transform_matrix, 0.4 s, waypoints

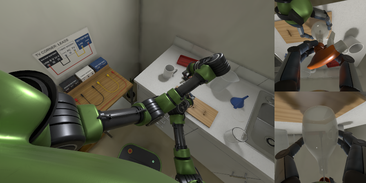R 601 -122 79, 86 13 -50, -15 99 0, 80, tips 0 -48 145, 12 50 147, -12 48 147. L 601 -114 204, 12 -8 -99, 55 84 0, 17, tips 0 17 144, 12 -14 145, -12 -20 146. Base. Camera 97 24 773, 48 20 -85, 37 -93 0
right matrix: -0.494 -0.146 0.857 0.601 -0.073 0.989 0.127 -0.122 -0.866 0.000 -0.499 0.079; gripper: 0.080; thumb: 0.000 -0.048 0.145; index: 0.012 0.050 0.147; middle: -0.012 0.048 0.147
left matrix: -0.828 0.548 0.123 0.601 0.542 0.837 -0.077 -0.114 -0.145 0.003 -0.989 0.204; gripper: 0.017; thumb: 0.000 0.017 0.144; index: 0.012 -0.014 0.145; middle: -0.012 -0.020 0.146
base: 0.000 0.000 0.000

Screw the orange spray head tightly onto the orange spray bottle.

right matrix: -0.494 -0.146 0.857 0.601 -0.073 0.989 0.126 -0.122 -0.866 -0.001 -0.500 0.079; gripper: 0.065; thumb: 0.000 -0.028 0.143; index: 0.012 0.032 0.146; middle: -0.012 0.032 0.146
left matrix: -0.830 0.544 0.124 0.600 0.538 0.839 -0.080 -0.113 -0.147 0.000 -0.989 0.186; gripper: 0.002; thumb: 0.000 -0.007 0.133; index: 0.012 0.000 0.139; middle: -0.012 0.008 0.133
